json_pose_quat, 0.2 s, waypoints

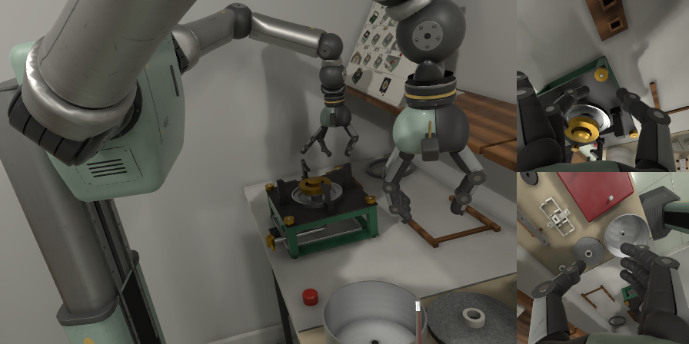R 524 -219 1144, 0 0 -100, -96 27 1, 51, tips 0 -35 145, 23 33 146, 0 34 147, -23 33 147. L 485 452 979, -3 0 -100, 95 -31 -3, 39, tips 0 29 145, 23 -101 130, 0 -27 147, -23 -103 129. Base. Camera 340 -740 1448, -8 92 -38, 99 2 -17
{"right": {"position": [0.524, -0.219, 1.144], "rotation": [0.001, 0.606, -0.795, -0.002], "gripper": 0.051, "thumb": [0.000, -0.035, 0.145], "index": [0.023, 0.033, 0.146], "middle": [0.000, 0.034, 0.147], "ring": [-0.023, 0.033, 0.147]}, "left": {"position": [0.485, 0.452, 0.979], "rotation": [0.007, -0.810, -0.586, 0.014], "gripper": 0.039, "thumb": [0.000, 0.029, 0.145], "index": [0.023, -0.101, 0.130], "middle": [0.000, -0.027, 0.147], "ring": [-0.023, -0.103, 0.129]}, "base": [0.000, 0.000, 0.000]}

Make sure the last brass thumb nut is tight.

{"right": {"rotation": [0.001, 0.606, -0.795, -0.003], "gripper": 0.052, "index": [0.023, 0.033, 0.147], "ring": [-0.023, 0.034, 0.146]}, "left": {"position": [0.481, 0.458, 0.955], "rotation": [0.003, -0.857, -0.516, 0.001], "thumb": [0.000, 0.029, 0.144], "index": [0.023, -0.103, 0.129]}}
